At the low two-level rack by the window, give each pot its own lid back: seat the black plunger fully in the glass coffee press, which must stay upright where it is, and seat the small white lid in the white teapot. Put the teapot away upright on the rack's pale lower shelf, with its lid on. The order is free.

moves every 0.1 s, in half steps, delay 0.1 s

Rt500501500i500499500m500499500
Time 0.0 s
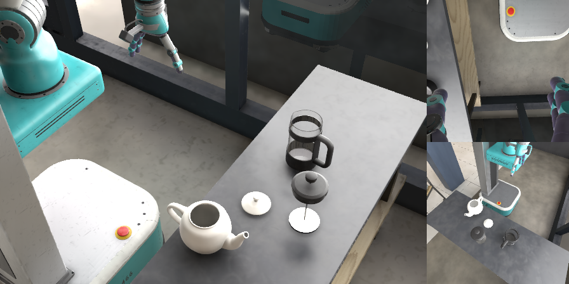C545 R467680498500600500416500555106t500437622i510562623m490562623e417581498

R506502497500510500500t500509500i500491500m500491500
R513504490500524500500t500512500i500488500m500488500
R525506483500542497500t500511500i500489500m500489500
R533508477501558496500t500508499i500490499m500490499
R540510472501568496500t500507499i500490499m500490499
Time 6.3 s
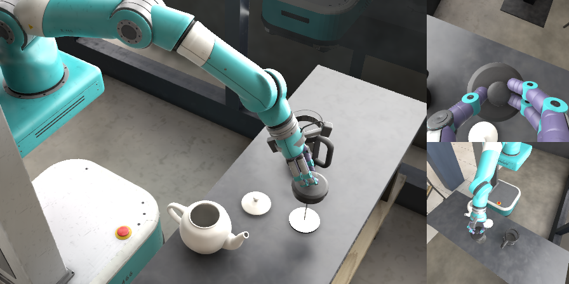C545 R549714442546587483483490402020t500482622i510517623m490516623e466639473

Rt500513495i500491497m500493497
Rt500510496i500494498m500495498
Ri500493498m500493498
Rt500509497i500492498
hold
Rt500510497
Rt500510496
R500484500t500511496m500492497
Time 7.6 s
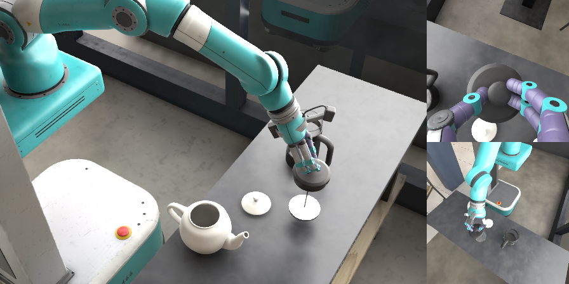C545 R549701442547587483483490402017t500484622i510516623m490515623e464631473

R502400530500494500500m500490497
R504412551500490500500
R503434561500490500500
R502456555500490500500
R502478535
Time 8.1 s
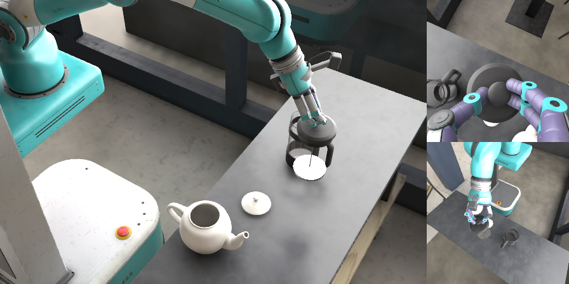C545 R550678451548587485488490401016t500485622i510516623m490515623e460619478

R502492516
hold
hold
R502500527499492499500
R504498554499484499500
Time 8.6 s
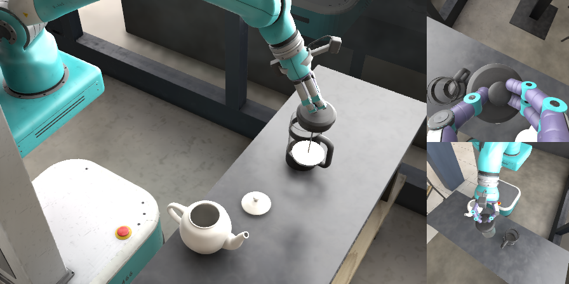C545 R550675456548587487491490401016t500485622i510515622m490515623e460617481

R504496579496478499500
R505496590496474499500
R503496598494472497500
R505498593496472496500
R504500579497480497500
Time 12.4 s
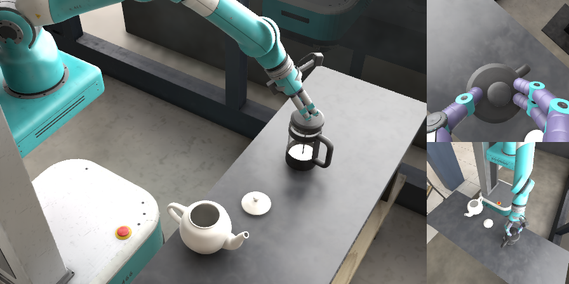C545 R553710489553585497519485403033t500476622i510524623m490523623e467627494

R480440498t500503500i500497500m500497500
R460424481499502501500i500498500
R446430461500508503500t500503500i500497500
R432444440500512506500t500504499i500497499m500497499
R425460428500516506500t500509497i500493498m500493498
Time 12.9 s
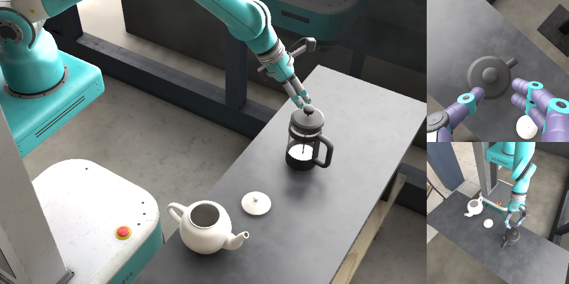C545 R545697485552585496517485403029t500478622i510522623m490521623e460614492

R419468420500518506500t500500501i500499500m500499500
R419470420499518504500t500497501i500501501m500501501
R421470421500518503500m500503501
R425472422499520501500
R439476436499516501500
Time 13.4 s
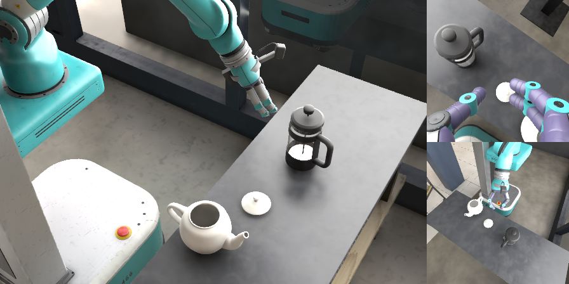C545 R526688466549587489503485401025t500480622i510520623m490519623e447599485

R457484456499512501500
R475492476
hold
hold
hold
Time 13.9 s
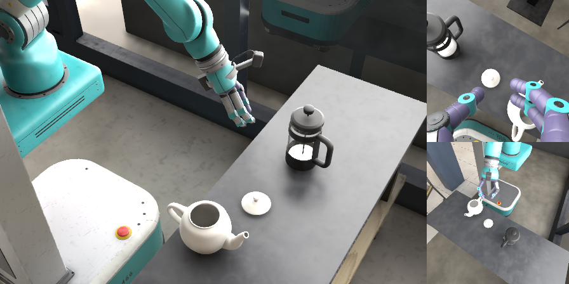C545 R516684456547587484494485401027t500479622i510520623m490520623e440594483

R501504499
R501510499e500512500
R500522500e499524501
R499534501e499536501
R500546500e501542501
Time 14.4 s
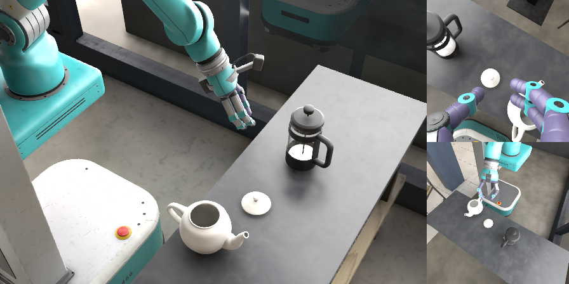C545 R516687456547587484494485401027t500479622i510520623m490520623e440597483

R500556500e506548500
R500554500e504548499
R500548500e501546501
R500542500e499544501
R500542500e499544501
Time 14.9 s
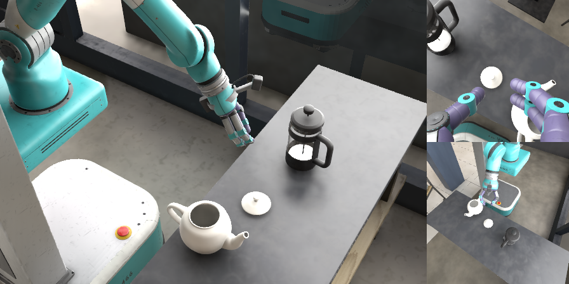C545 R516699456547587484494485401027t500479622i510520623m490520623e441608482

R500544500e500544500
R500546500e501544501
R500542500e500542500
R500542500e500542500
R500542500e500542500
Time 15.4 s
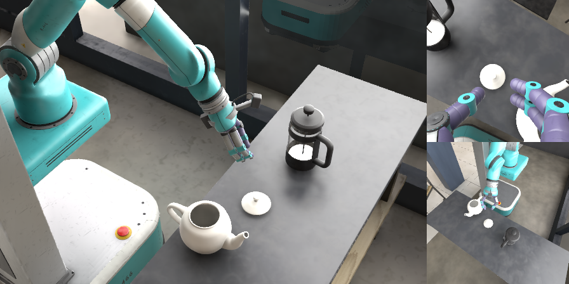C545 R516711456547587484494485401027t500479622i510520623m490520623e441620482

R500544500e500544500
R500544500e499544501
R500542500e499544501
R500542500e499544501
R500542500e499544501
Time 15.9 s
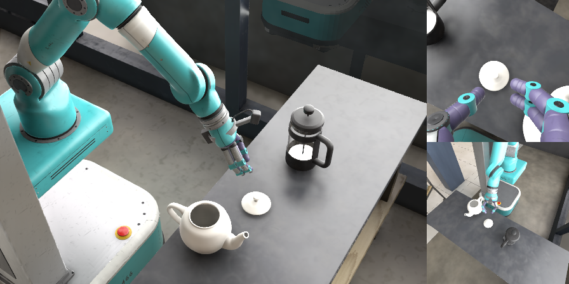C545 R516722456547587484494485401027t500479622i510520623m490520623e441631482

R500540500e497542503
R500530500e494536503
R500516500e496522501
R500506500
hold
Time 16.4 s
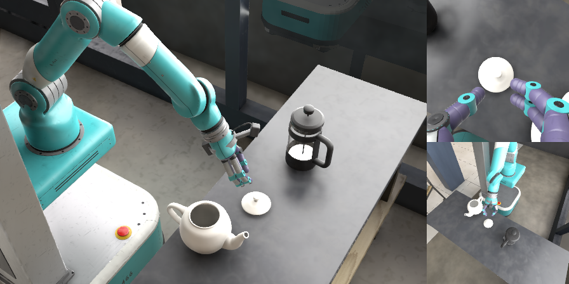C545 R516730456547587484494485401027t500479622i510520623m490520623e440640483

hold
hold
R511526497
R523550494
R527564492
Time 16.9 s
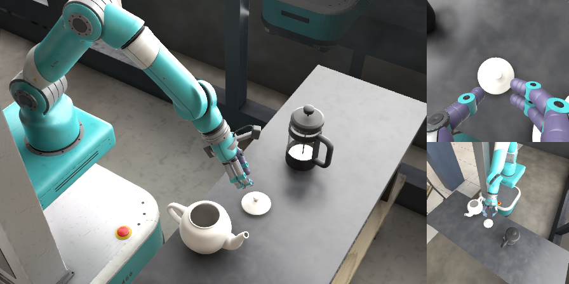C545 R517733456547587484494485401027t500479622i510520623m490520623e441641482

R524560492
R520550494
R515536495
R508518497
hold
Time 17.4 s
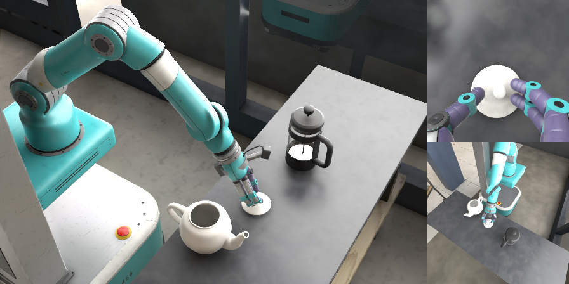C545 R522746454547587484494485401027t500479622i510520623m490520623e451650479

hold
Rt500504500i500496500m500496500
Rt500505500i500495500m500495500
Rt500505500
Rt500505500i500495500m500495500
Rt500505500i500495500m500495500
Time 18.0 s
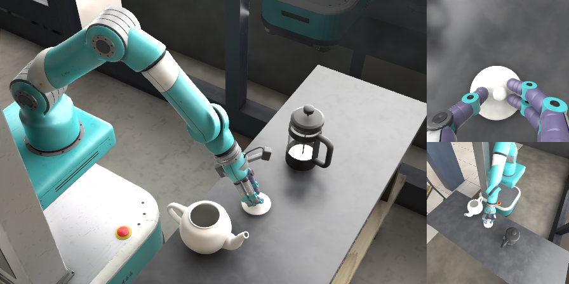C545 R523746454547587484494485401018t500483622i510516623m490516623e451651479

Rt500505500i500495500m500495500
Rt500505500i500495500m500495500
Rt500500499i500495500m500499500
Rt500502499i500499499m500498499
Rt500506497i500497498m500496498
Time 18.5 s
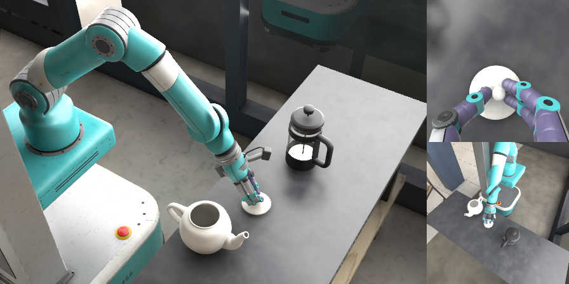C545 R522746454547587484494485401011t500486622i510511624m490512624e451651479

Rt500510497i500496498m500494498
Rt500511496i500494498m500493497
Rm500492497
Rt500509497
hold
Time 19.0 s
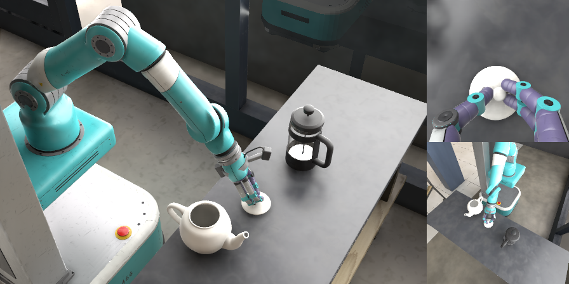C545 R522746454547587484494485401008t500489622i510510623m490512623e451651479

hold
R499470499
R496436493500502500500
R491408480499506499500
R485398466500510500500
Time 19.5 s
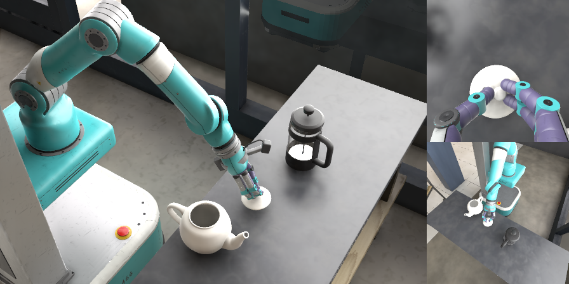C545 R522738453547587483493485401007t500489622i510509623m490512623e448648480

R479396452500512500500
R476406444500512500500
R475436442500514500500
R476468447500512500500
R485490466500508500500
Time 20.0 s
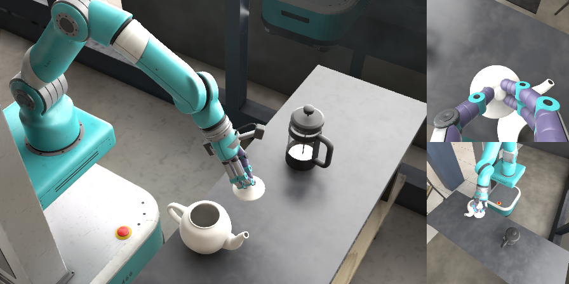C545 R516716440545586478483485403007t500489622i510509623m490512623e437639479

hold
hold
R500502500499500501500
hold
hold
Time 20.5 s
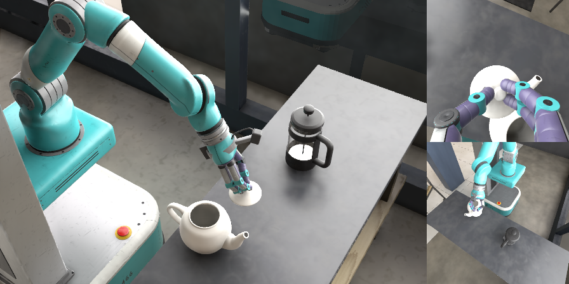C545 R515716437545587477481484403007t500489622i510509623m490512623e436639478

R479500493500504500500
R454502484500506500500
R434502476499508501500
R427504475499510501500
R429504476497510500500
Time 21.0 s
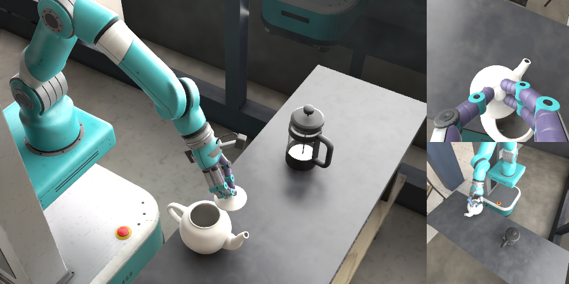C545 R505716434543587475476484404007t500489622i510509623m490512623e432636478

R436508477497510500500
R457518484
R479526491500504503500
R494528497
R497524500
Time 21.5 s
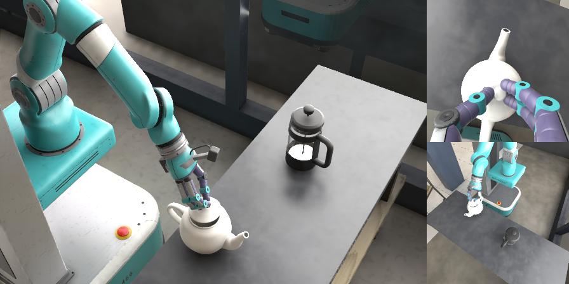C545 R494720430541587471471483406007t500489622i510509623m490512623e426633478

R500520500
R500516500
R500510500
hold
R500502500
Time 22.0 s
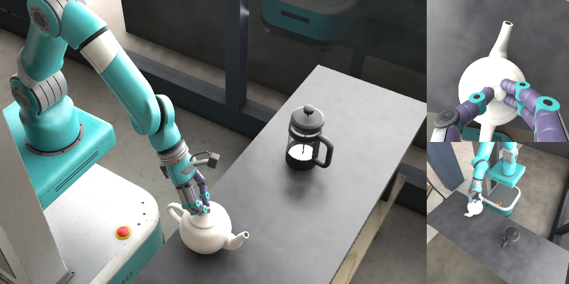C545 R494724430541586471471482406007t500489622i510509623m490512623e428635476

hold
hold
hold
R500502500t500504498i500497499m500496499
Rt500501500i500499500m500499500
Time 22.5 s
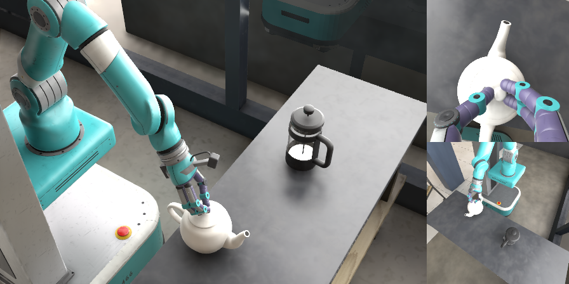C545 R494724430541587471471482406007t500489622i510509623m490512623e428635476

Rt500499500i500501500m500501500
Rt500498500i500503500m500503500
Rt500496500i500504500m500504500
Rt500496500i500505500m500504500
Ri500504500
Rt500498500m500501500
hold
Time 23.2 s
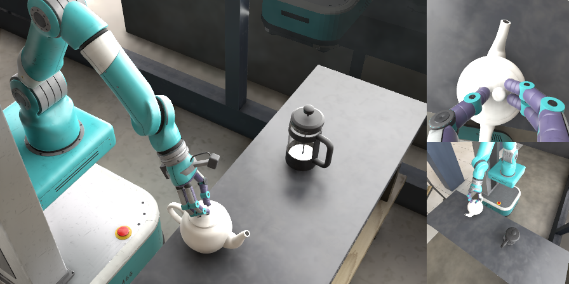C545 R494724430541587471471482406017t500484623i510514623m490516623e428635476

Ri500501500
R499494501t500493500i500508501m500506500
R497480503t500492500m500507500
R497474503i500507500
R499482501
hold
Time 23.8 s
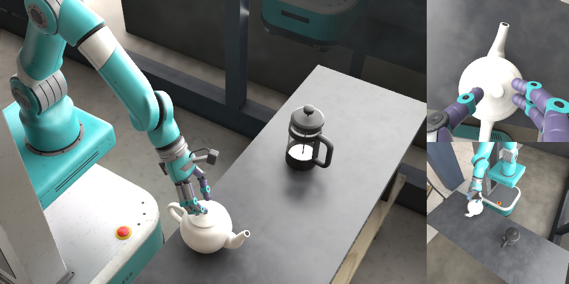C545 R493721430541587471471482406031t500477623i510522624m490522623e426634477

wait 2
Rt500497501i500503501m500503501
Rt500480502i500520503m500520503
Rt500455495i500546496m500546496
Rt500444484i500555486m500556485
Rt500450475i500549478m500548478
